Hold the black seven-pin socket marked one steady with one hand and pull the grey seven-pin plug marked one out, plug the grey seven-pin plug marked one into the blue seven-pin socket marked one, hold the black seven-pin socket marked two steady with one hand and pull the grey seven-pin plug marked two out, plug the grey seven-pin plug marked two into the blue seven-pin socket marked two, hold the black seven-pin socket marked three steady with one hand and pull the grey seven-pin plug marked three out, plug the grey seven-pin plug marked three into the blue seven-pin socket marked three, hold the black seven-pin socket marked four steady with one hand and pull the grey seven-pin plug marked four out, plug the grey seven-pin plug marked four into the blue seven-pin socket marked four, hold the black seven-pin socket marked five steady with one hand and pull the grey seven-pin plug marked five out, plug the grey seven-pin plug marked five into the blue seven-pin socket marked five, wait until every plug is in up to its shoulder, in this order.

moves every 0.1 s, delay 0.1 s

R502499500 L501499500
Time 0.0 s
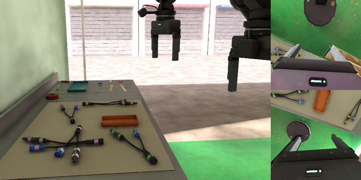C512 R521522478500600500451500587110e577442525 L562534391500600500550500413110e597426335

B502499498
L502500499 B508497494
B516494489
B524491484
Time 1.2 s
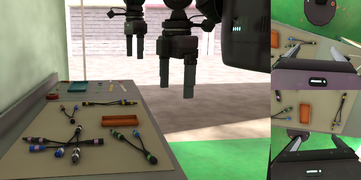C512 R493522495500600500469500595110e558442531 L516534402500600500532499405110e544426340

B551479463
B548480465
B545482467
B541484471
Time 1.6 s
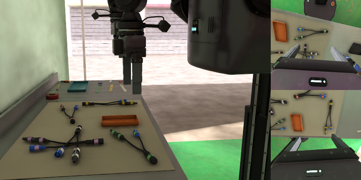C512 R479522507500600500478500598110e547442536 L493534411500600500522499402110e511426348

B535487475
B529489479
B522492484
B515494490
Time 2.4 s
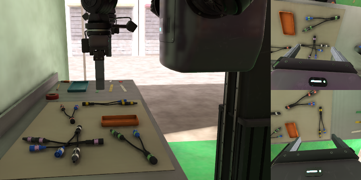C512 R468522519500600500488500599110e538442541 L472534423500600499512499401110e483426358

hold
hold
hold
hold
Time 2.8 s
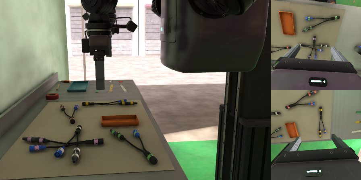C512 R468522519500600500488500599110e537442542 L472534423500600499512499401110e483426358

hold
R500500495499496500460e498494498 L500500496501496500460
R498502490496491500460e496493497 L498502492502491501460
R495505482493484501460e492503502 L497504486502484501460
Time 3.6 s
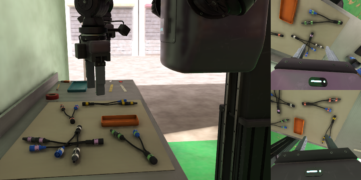C512 R464526507502599484451515586056e533444543 L469537414500600504549504413063e482429348

R493516458488474505500 L494512481503473499473
R494518454488475506500 L494514482502474499500
R494519453489477507500 L494515485502475499500
R496519457490481507500 L495514488502479499500
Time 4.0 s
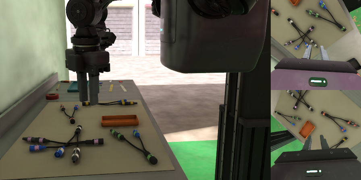C512 R460534488504595468420523556029e523453548 L466543406499600508580505440029e481436338

R497517461492484506500 L496513491502483499500e497510491
R498516461493485506500e471570502 L497513492502484499500e497510493
R498518460493486507500e473572495 L496514492502484498500e497512492
R497519456493485508500e473556489 L496516492502484498500e496513492
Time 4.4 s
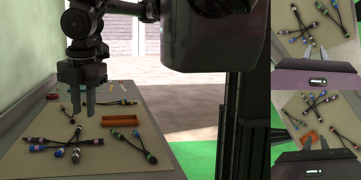C512 R458542470505590457407520531029e511476550 L464550403499599510593505465029e480441333

R499522454492485507500e474540486 L496517492502484499500
R498521452492486508500e474530484 L496517493502484499500
R498522453493487508500e476531482 L497517494502484498500
R499522453493487508500 L497516495502484498500
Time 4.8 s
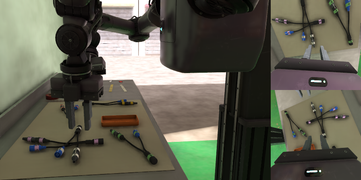C512 R457551452506586449401513510029e500496544 L462556400498599513599503486029e478447330

R499522453493488508500 L496517495502485498500
R499522454493490507500 L496517495502487499500
R499521456494494504500 L497516495502492499500
R499519460495498502500 L498515496
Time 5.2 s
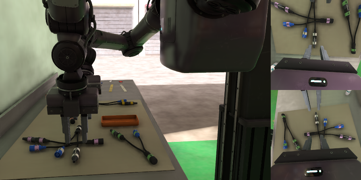C512 R457562429507580440401501489029e491511534 L460565398498599515599500510029e477454327

R500516467495500501500 L498512497
R501512475496500500500e497519482 L499509498501500501500
R500508484e498514486 L499505498
R500504491 L500503499
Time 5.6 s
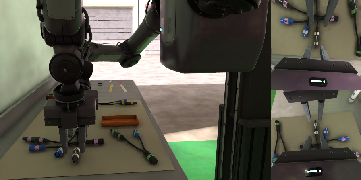C512 R456568416508576435401500488029e488521524 L458570397498599517599500512029e476458327

R501502496
hold
hold
hold
L501499499
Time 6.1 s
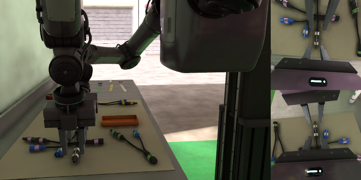C512 R456570414508576435401500488029e488523522 L458571396498599517599500512029e476458326

R501499500
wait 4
L502499500
R502499500499500500500
hold
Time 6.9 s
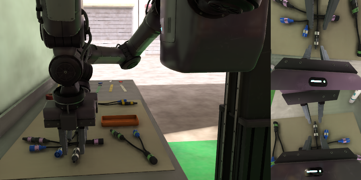C512 R456570414508576435401500488029e488523522 L458571396498599517599500512029e476458326

hold
hold
R501500495 L501500504
R501501490501499500500 L500501508501499500500
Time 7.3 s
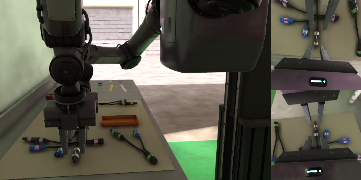C512 R456570414508575434401500488029e488523523 L458571396498599517599500512029e476458326

R502503488 L500504510
R502506488 L500507509500499500500
R502509491 L501509507
R502511496 L501511503e496512502
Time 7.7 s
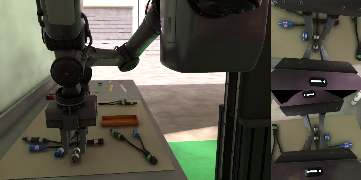C512 R457571409509576435401500487029e486525518 L458573400498598517599500513029e474460329

R501510499 L501510500e498514498
R501506499 L501506500e499512498
R501502499 L501502500e500507498
hold
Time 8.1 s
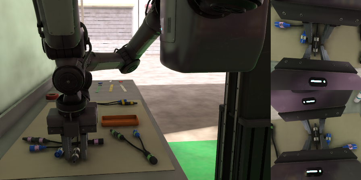C512 R457575408509576435401500487029e487527517 L458577401498598517599500513029e473465330

hold
R501499500500500500471 L501500500500500500471
R501500500
R501500500
hold
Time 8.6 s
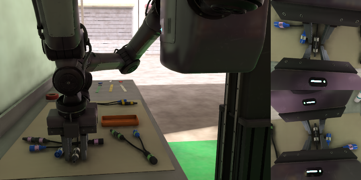C512 R457576408509576435401500487029e487527517 L458577401498598517599500513029e473466329

hold
hold
L501499499
R501499500 L501499496499500500500
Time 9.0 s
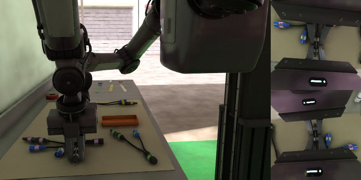C512 R457576408509576435401500487016e487527517 L458577401498598517599500513014e473466329

L502498493497500500500
R501498501 L502499490496500500500
L502499487496500500500
L502500485
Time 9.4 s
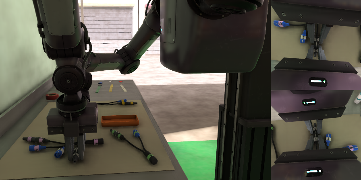C512 R457575407509575434401500487016e487527517 L458577400498599516599500513014e473465330

L503501484498499499500
R500502506 L502502484500499500500
R500501505 L501502490502500501500e508507483
L501500497e505507488
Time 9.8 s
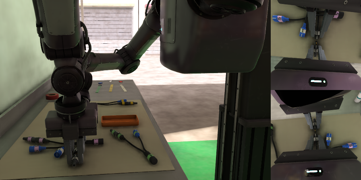C512 R457576408509575435401500487016e487527517 L459577395498599515599500513014e475465326

L501500499501500500500e501502498
hold
hold
hold
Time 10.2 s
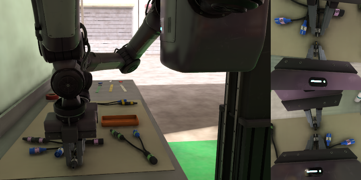C512 R457576408509576435401500487016e487526518 L459577394498598517599500513014e476466323

hold
R501500499500500501515
R501500499500500501513
R501500500500500500500
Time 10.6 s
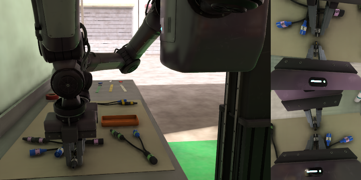C512 R457576408508576435401500487016e487526518 L459577394498598517599500513014e476466323

hold
hold
R501496500 L501496500
R501492500 L502491500
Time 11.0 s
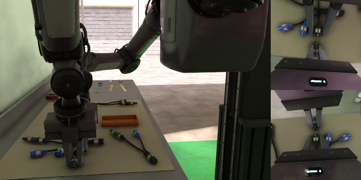C512 R457576408508576435401500487029e487527518 L459577394498598517599500513014e476466323

R500488500 L501487500
R499486501500501500500 L498487499500501500500
R494489505500504500500 L491490498500504500500
R487494510500508500500 L482496496500509500500
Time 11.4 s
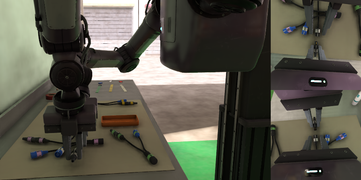C512 R457571408508576435401500488029e486525518 L459573394498598517599500512014e478464322

R484497514500511500500 L476499495500511500500
R483498515500512500500 L475499495500511500500
R486498512500510500500 L480499496500509501500
R491498508500506500500 L487500497500507501500
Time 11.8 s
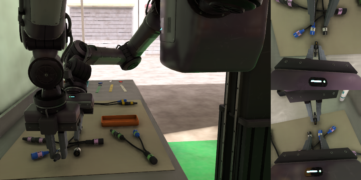C512 R450570413498576435400500503029e489523522 L449572392501598518600500497014e477462324

R496499504500503501500 L494500498
hold
hold
R501499499
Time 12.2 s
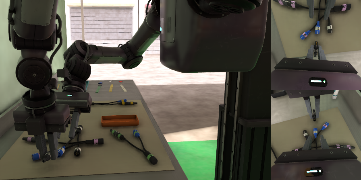C512 R447569416494576435400500509029e490523524 L445572392501598517600500491014e476462325

hold
hold
hold
hold
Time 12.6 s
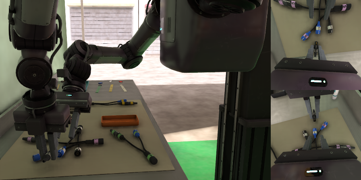C512 R447569416494576435400499509029e490523524 L445572391501598517600500491014e476462325

hold
hold
hold
hold
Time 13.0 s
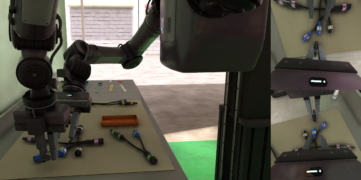C512 R447569416494576435400499509029e490523524 L445572391501598517600500491014e476462325

hold
R503500497
R504500494500500499500
R505501493500499499500
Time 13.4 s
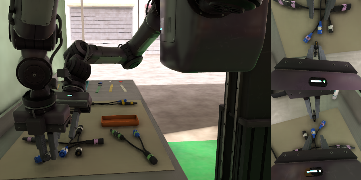C512 R447569415494576435400499509029e490523524 L445572391501598517600500491014e476462325

R504501492
R503503491
R502505492
R501505494
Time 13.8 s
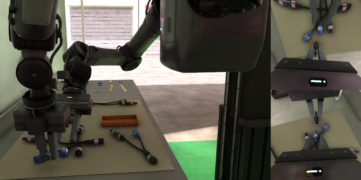C512 R448570412495576435400500508029e489525521 L445572391501598517600500491014e476462325

R501504497
R501504499
R501506500
R501506500
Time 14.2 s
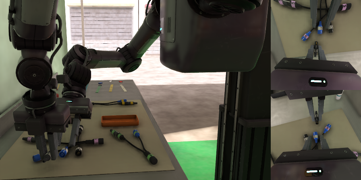C512 R449572410495576435400501508029e489526520 L445572391501598517600500491014e476462325

R501505500
R501504500
R501502500
R502501500
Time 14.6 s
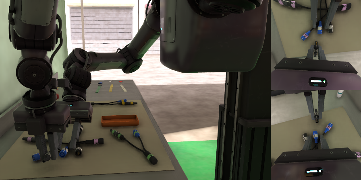C512 R449575410495576435400500508029e490526520 L445572391501598517600500491014e476462325

R505500500
R508500499
R509500499
R509500499
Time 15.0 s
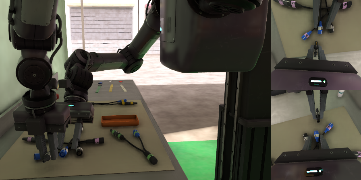C512 R450576410495576435400500508029e491527520 L445572391501598517600500491014e476462325

R509500499
R507500500
R503499500
R500496500
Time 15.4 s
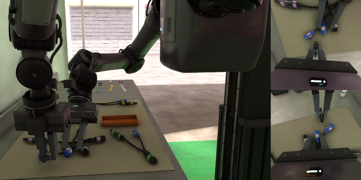C512 R453576410495576435400500508029e492527521 L445572391501598517600500491014e476462325

R499492500
R499487500
R500486500
R501490504
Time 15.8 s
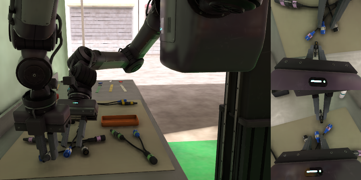C512 R453572410495576435400500508029e491526521 L445572391501598517600500491014e476462325

R501495508 L500499500
R501497511
R501498511 L501499500500501500500
R500498508
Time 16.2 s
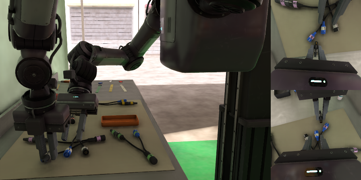C512 R453570413495576435400500508029e491524523 L445572391501598517600500491014e476462325

R501499504
hold
R501499500
hold
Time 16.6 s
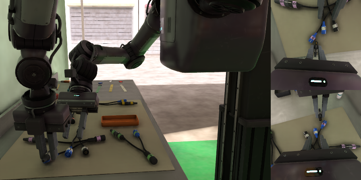C512 R453569415495576435400500508029e492523525 L445572392501598517600500490014e476462325

hold
hold
hold
hold
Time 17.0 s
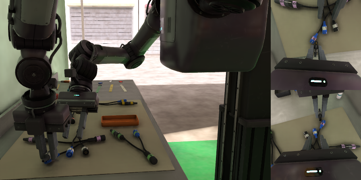C512 R453569415495576435400500508029e492523525 L445572391501598517600500490014e476462325

hold
hold
hold
hold
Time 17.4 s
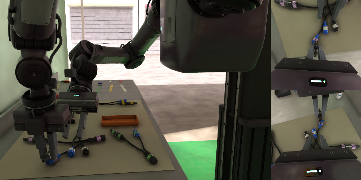C512 R452569415495576435400500508029e492523525 L445572391501598517600500490014e476462325

hold
hold
hold
hold
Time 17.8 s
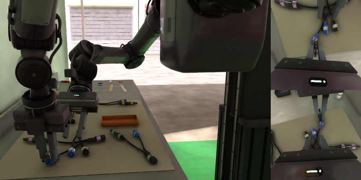C512 R452569415495576435400500508029e492523525 L445572391501598517600500490014e476462325

hold
hold
hold
hold
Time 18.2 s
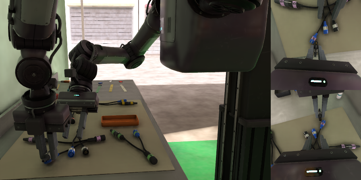C512 R452569415495576435400500508029e492523525 L445572391501598517600500490014e476462325

hold
hold
hold
hold
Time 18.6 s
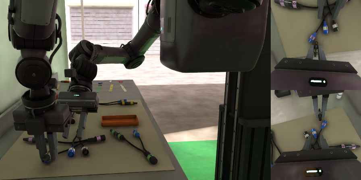C512 R452569415495576435400500508029e492523525 L445572391501598517600500490014e476462325

R501500496500493500500 L504500501500498503500
R502500492500487501500 L507500503500496506500
R503501489500487500500 L509500503500495507500
R503502489500489500500 L509500503500495507500
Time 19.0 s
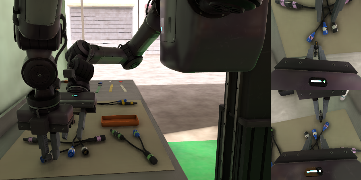C512 R453569414501576434400500498029e489523523 L446572392497598517600505493014e477462324

R503503488500491500500 L509500504501496507500
R503505488500494500500 L509500504501496507500
R502509491500497500500 L509500503500496508500
R502512496 L509500504500496507500
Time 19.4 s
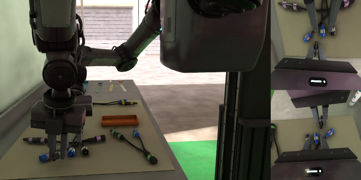C512 R454571408510575435401500485029e484525517 L450572394485597517599515500014e478463322

R501510499 L507499504500497506500
R501506500 L505499503500498504500
R501503500
hold
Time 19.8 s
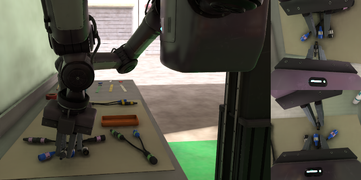C512 R454575407511575435401500484029e485526515 L452572395476596516597524505014e477464322

hold
R501500500500500500471
hold
hold
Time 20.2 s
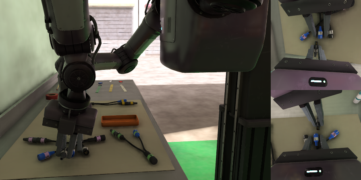C512 R454576407511575435401500484029e485526515 L452572395475596516597524505014e477464323

R501499500
hold
hold
hold
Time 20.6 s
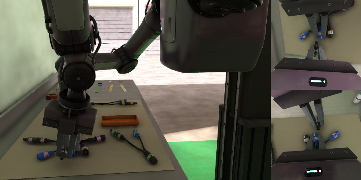C512 R454576407511575435401500484016e485526515 L452572395475596516597524505014e477464323

R500497500500501498500
R500494500501502495500 L502499501
R499492500501503492500 L501499502
R498490500501504490500 L501499502
